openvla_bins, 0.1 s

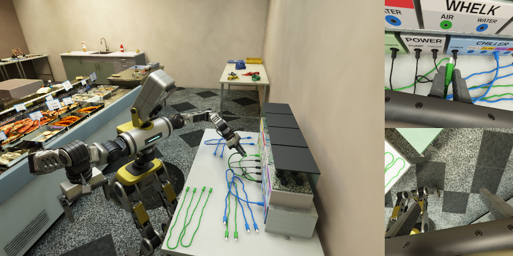R -333 258 720, 2 89 45, -66 35 -66, 110. L 300 150 1296, 62 78 7, -43 41 -81, 14. Base. Camera 911, -2 -89 -45

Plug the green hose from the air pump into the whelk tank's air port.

128 128 128 128 128 128 255 136 129 127 129 117 123 1 128 128 128
